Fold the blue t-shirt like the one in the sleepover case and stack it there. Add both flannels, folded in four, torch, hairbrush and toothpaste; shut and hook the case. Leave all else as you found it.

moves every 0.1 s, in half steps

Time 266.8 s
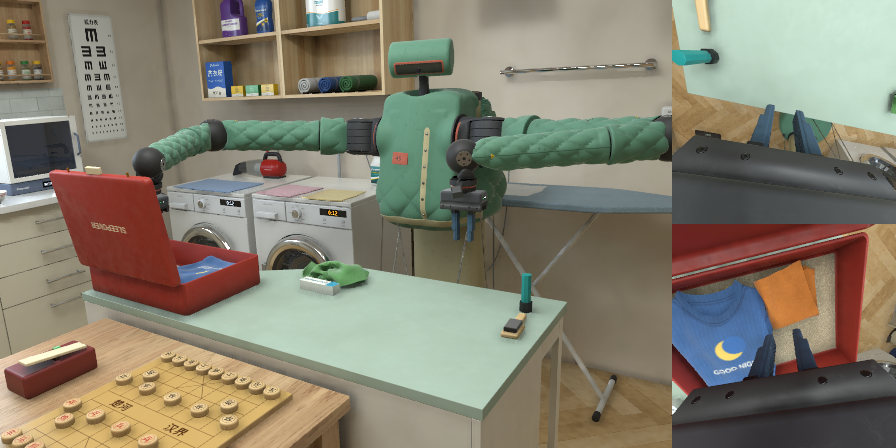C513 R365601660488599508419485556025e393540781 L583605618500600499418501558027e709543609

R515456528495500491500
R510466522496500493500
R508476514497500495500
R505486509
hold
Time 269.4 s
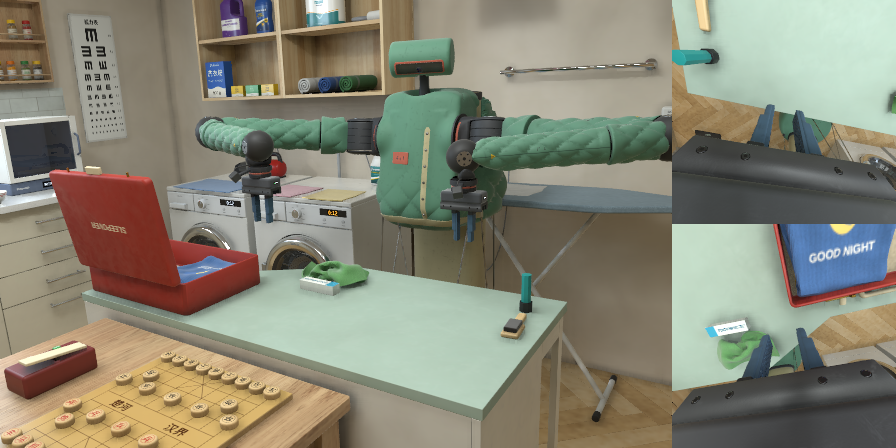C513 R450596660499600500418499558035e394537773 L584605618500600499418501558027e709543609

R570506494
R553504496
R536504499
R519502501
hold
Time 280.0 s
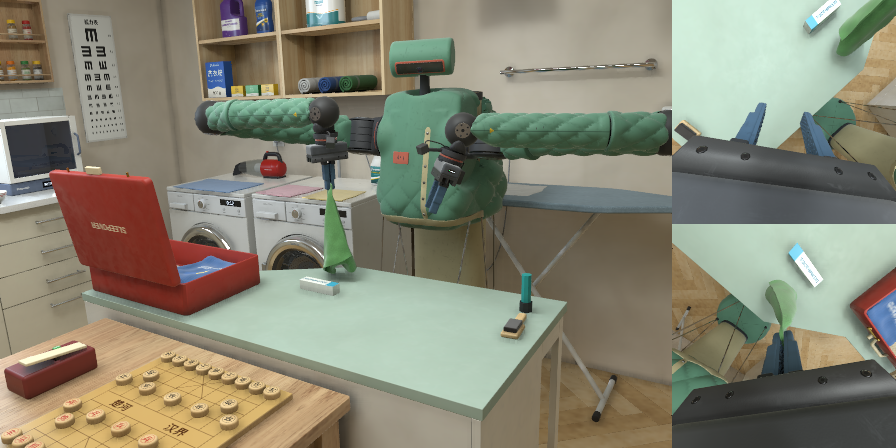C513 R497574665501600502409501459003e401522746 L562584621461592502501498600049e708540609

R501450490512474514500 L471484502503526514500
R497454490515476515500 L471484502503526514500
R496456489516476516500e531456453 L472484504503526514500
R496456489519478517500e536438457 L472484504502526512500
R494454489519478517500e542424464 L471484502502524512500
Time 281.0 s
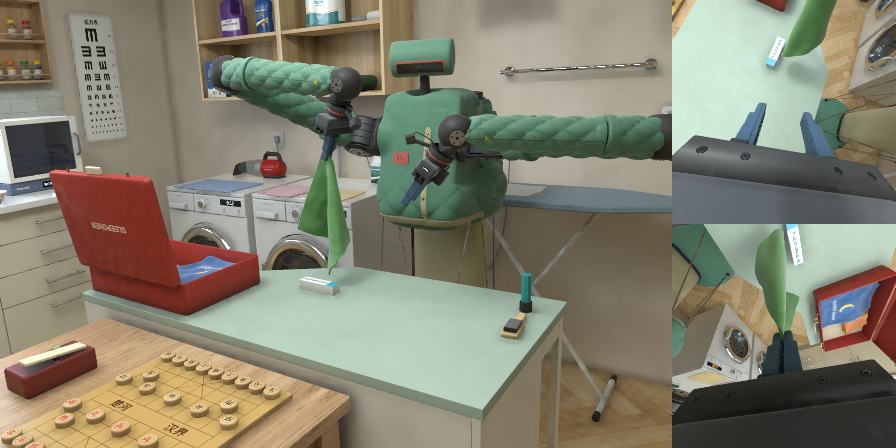C513 R495551658468591525434498425003e422487730 L547577621448580529547498588049e701541604

R494468494510484510500e542446486 L481488503502516508500
R497472495508488507500e535458485 L484488504502514508500
R498480496506490506500e529468486 L489492504501510506500
R497486499505492504500e526476488 L492494502500508504500
R498490501e516488491
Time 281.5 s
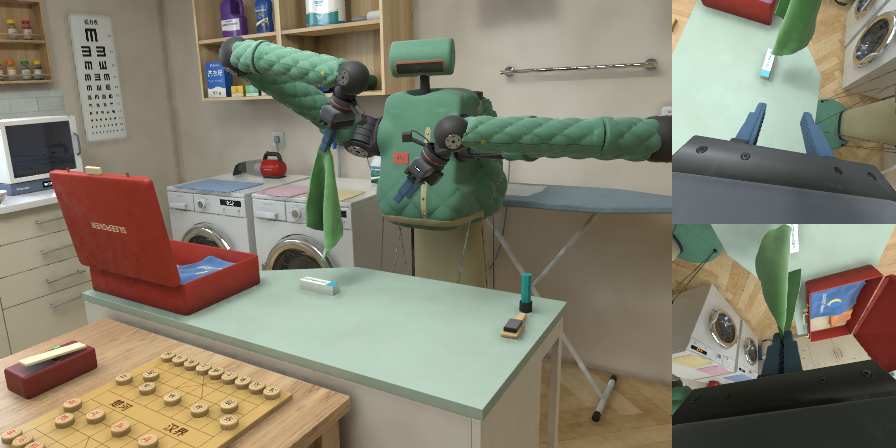C513 R494546656460587528443500418003e430475730 L544576621447576537557500582049e698542602

Re506500490 L497496504
hold
hold
hold
hold
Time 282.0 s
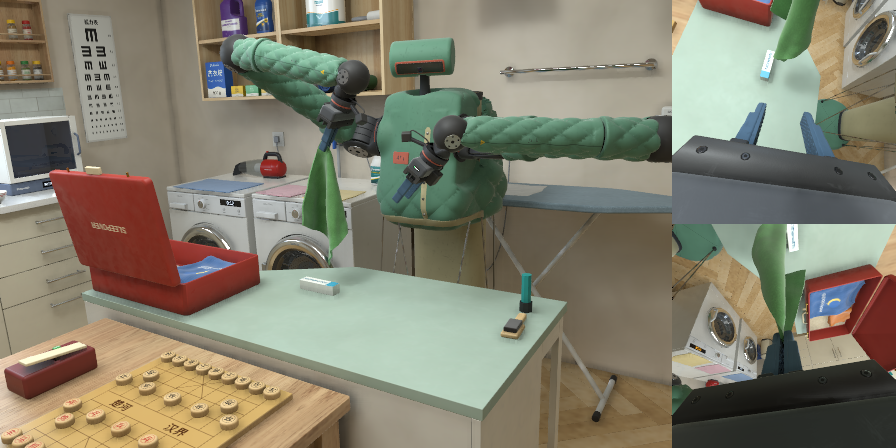C513 R494545656459587529443500418003e431474730 L543576621447576537557500582049e698542602

hold
hold
R498498505
hold
hold
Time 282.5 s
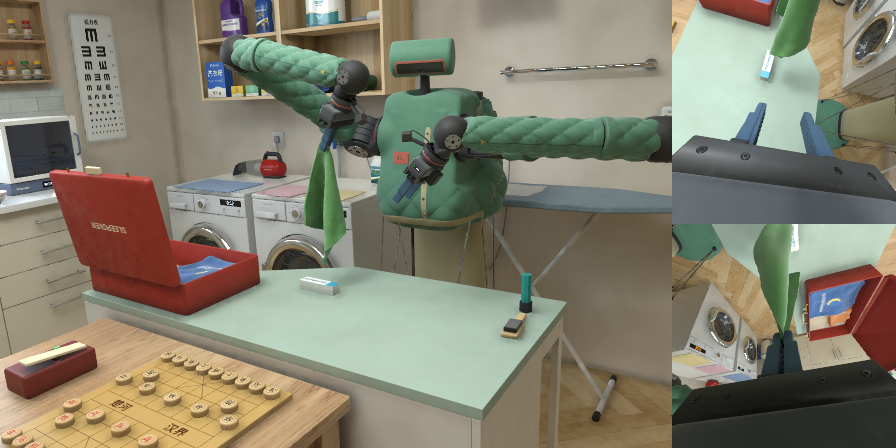C513 R494546656459587529443500418003e430474730 L544576621447576537557500582049e698542602

hold
hold
hold
hold
hold
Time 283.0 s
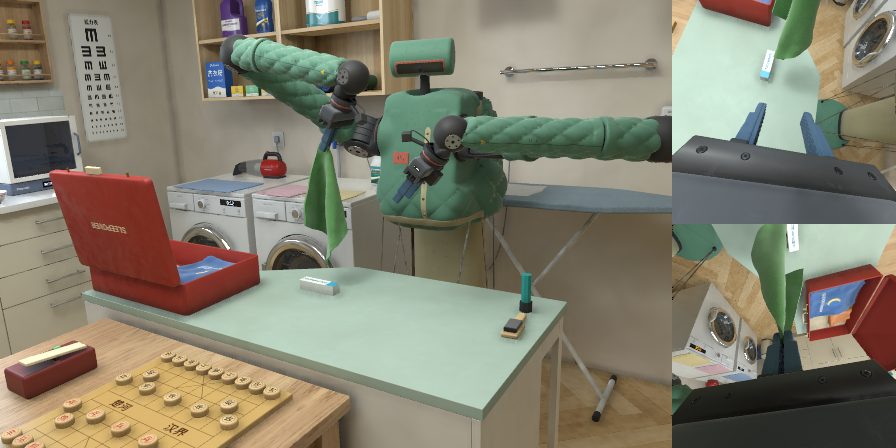C513 R494546656459587529443500418003e430474730 L544576621447576537557500582049e698542602

hold
hold
hold
hold
hold
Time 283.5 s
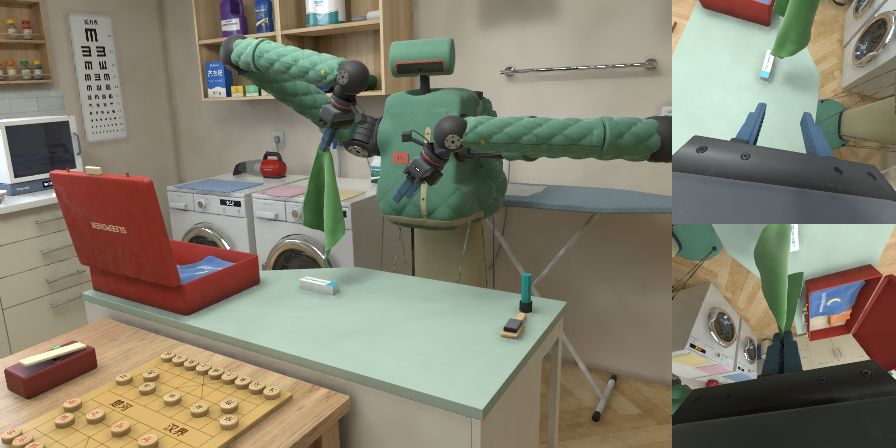C513 R494546656459587529443500418003e430474730 L544576621447576537557500582049e698542602

hold
hold
hold
hold
hold
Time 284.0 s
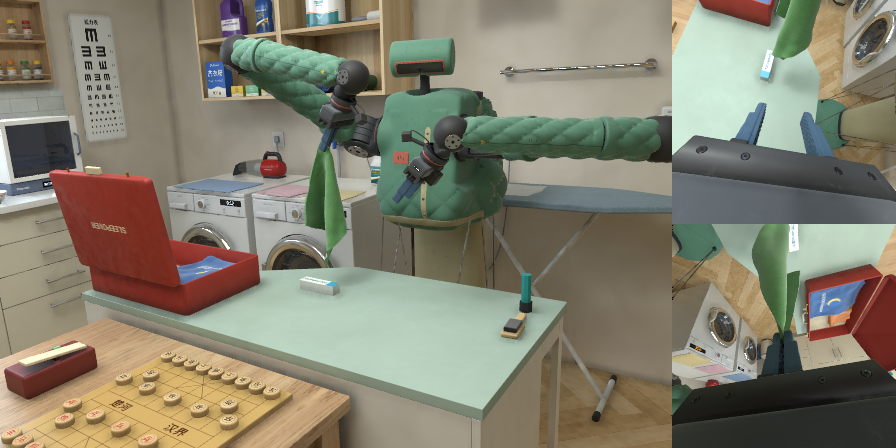C513 R494546656459587529443500418003e430474730 L544576621447576537557500582049e698542602

hold
hold
hold
hold
hold
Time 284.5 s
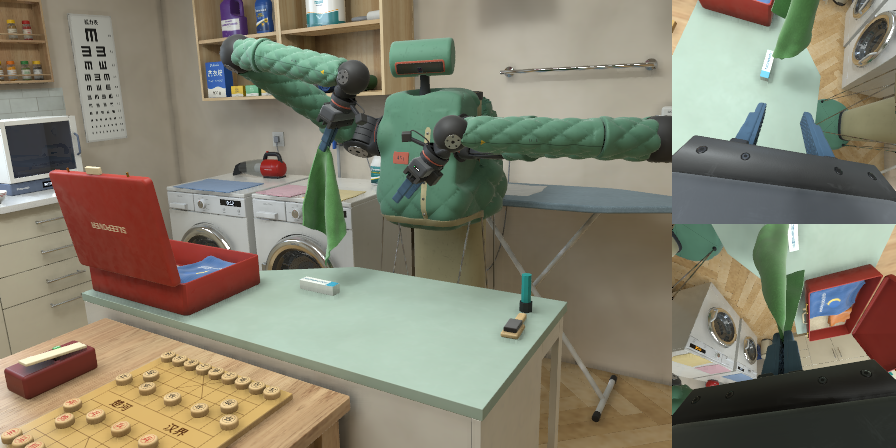C513 R494546656459587529443500418003e430474730 L544576621447576537557500582049e698542602

hold
hold
hold
hold
hold
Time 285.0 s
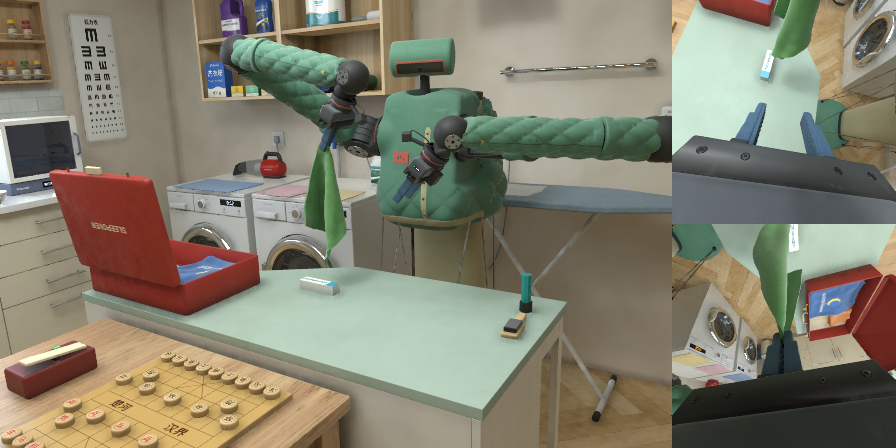C513 R494546656459587529443500418003e430474730 L544576621447576537557500582049e698542602

hold
hold
hold
hold
R500496500500504500500e510496490 L499498503500498500500
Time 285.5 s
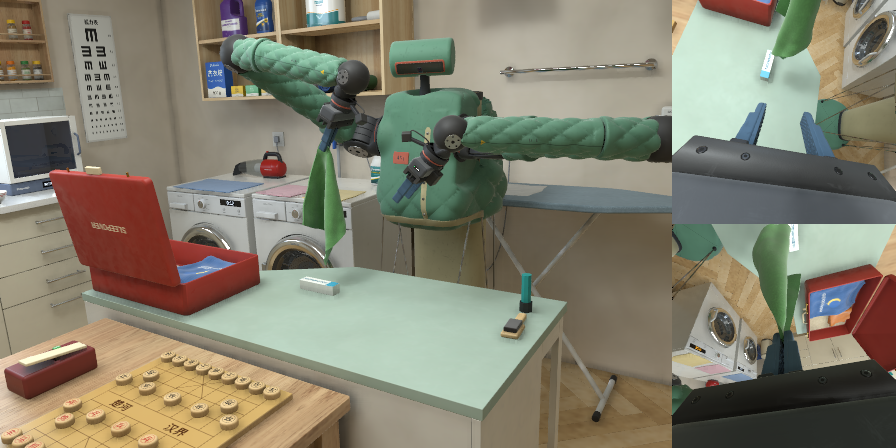C513 R494546656459587529443500418003e430474730 L544576621447576537557500582049e698542602

R498496496500508500500e518486490
R497496495500512500500e522482490 L501498502501494502500
R496498493500514500500e524480489 L501498502499492503500
R493498488498520501500e531474490 L501500502499490503500
R491498484498524501500e536468487 L500498500501488502500
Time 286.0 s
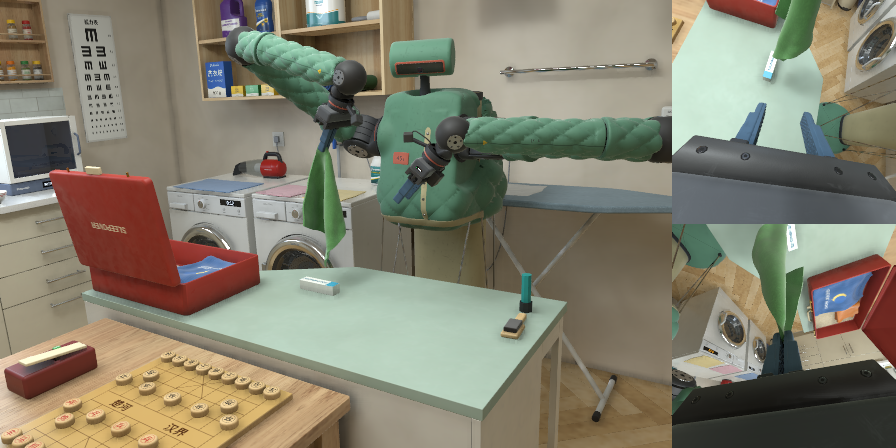C513 R493546653463587533433500426003e436467731 L544576621444575534552500585049e700542603

R489496481500528500500e529482482 L500500500501486502500
R490496478500532500500e518498474 L501500502499486503500
R489498476500534500500e509510470 L500502500499484503500
R488498474500536500500e509512470 L500500500502484504500
R489498476500534500500e509512470 L500500500502484504500
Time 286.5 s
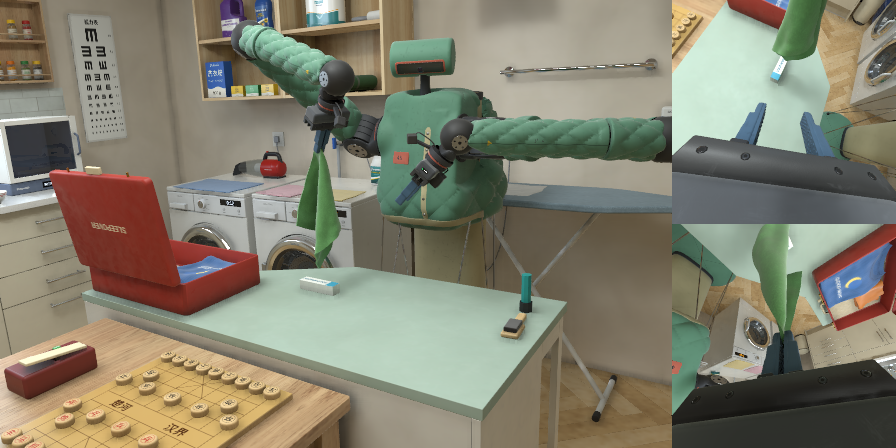C513 R491545647472587542416500445003e441464728 L544577620439574527541501591049e703543605

R492498477498534501500e508512473 L503500501499484503500
R492496477498534501500e508512473 L503500501499484503500
R491498475500534500500e507514471 L503502501501484502500
R490496474499534498500e504518470 L500500500502484504500
R490498474500534500500e493530470 L500500500500484504500
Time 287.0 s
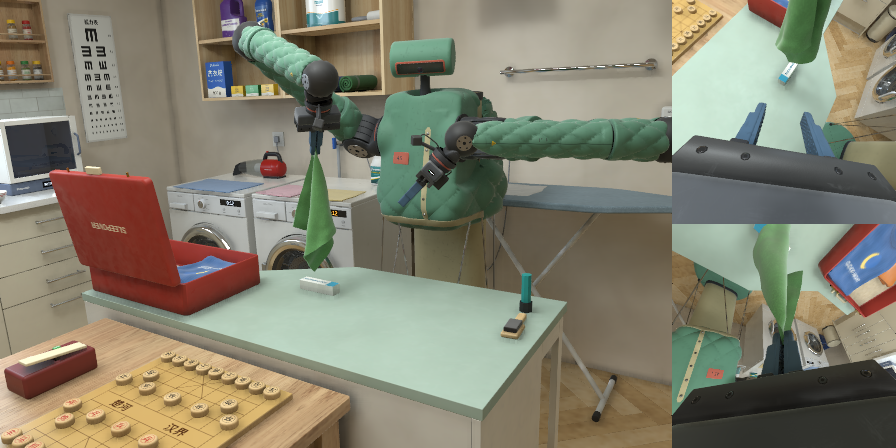C513 R488545639488587549403500477003e442466724 L544578619433572518526501596049e707543607

R491500475500534500500 L502502499499484503500
R491498475500536500500 L502500499499484503500
R493496474498536501500 L502500499501484502500
R495498475498534501500 L503500501502484504500
R498498476499534498500e509512475 L502502499500484504500
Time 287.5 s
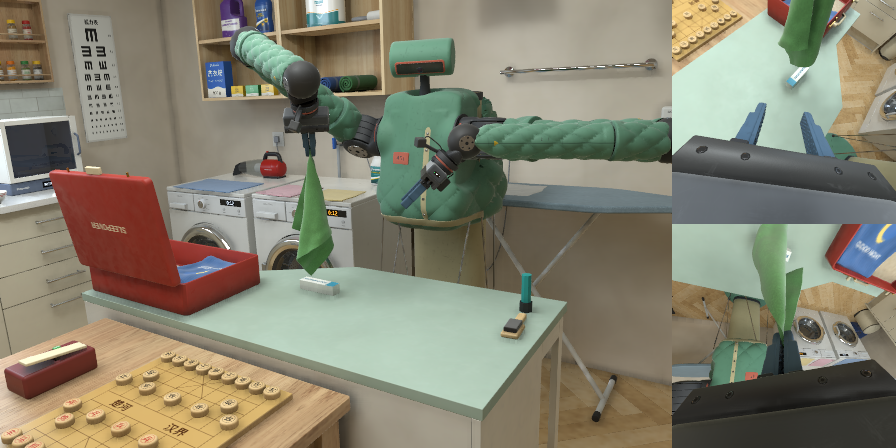C513 R486545631504587550400499508003e441470721 L545579618429570508512501599049e710544609

R498498476499534498500 L502502499499484503500
R498496476500534500500 L502500499499484503500e498498501
R500498475500534500500e493530474 L500500500501484502500
R501498477500534500500e478546476 L500502500501484502500
R499498478498534501500e475548479 L497502499499484503500
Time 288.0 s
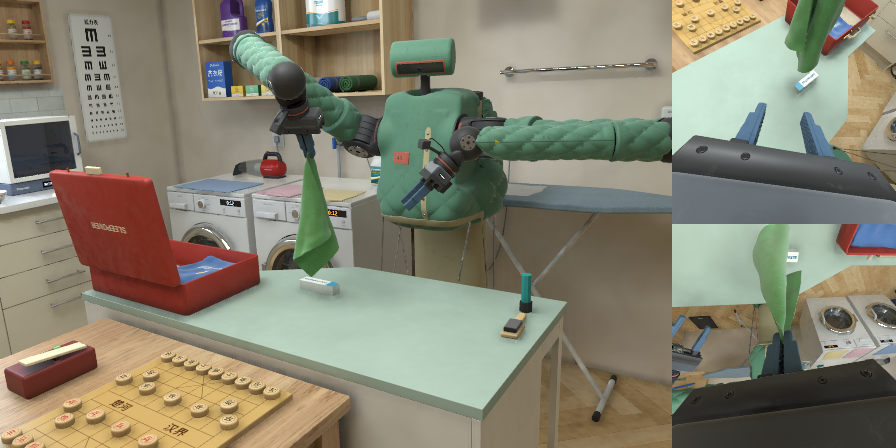C513 R487545624519587546408500538003e439473718 L545580617427568498497500600049e711544610

R501498477499536498500e482540480 L496502497499484503500
R503496476499536498500e487538480 L494500497499484503500
R503496476500534500500e484542479 L494500497499484503500
R500498475498534501500e488536482 L491502496499484503500
R499498473498534501500e486536483 L488502495499484503500
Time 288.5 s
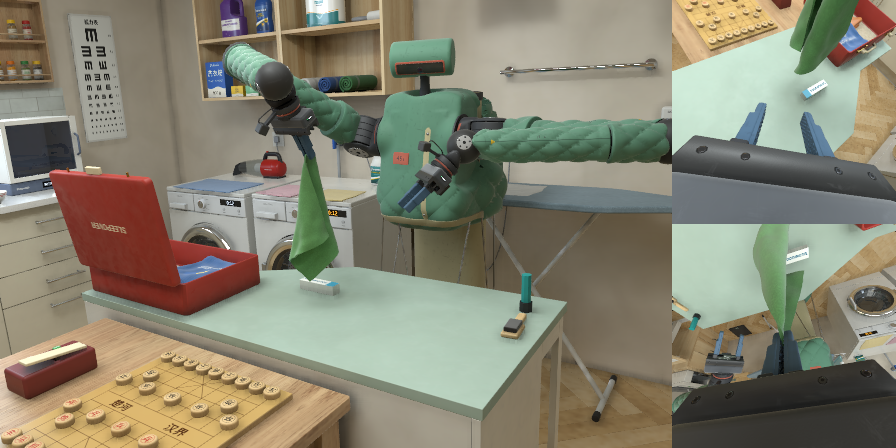C513 R487546616532587538424499565003e434481717 L544581615426566487482500598049e709544609

R500496475499534498500e483542482 L486502496499484503500
R501498477499534498500e481546483 L485500494499484503500
R500498475499534498500e480550484 L485500493499484503500
R500496475500534500500e481548483 L483500493498484501500
R502496474500536500500e484544484 L484500495496484502500
